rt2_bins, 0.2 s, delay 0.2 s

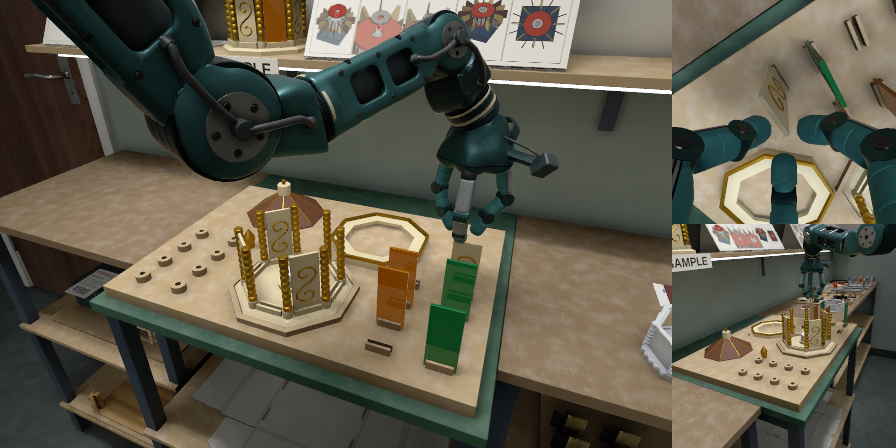R 357 -414 948, 1 1 -100, -9 100 1, 22, tips 0 -19 153, 17 10 153, -17 10 152. Base. Camera -156 -240 1242, 87 1 -49, 0 -100 -1

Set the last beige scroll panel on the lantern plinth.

0 128 128 119 128 128 128 218 128 128 128 128 128 128 128 128 128 128 128 128
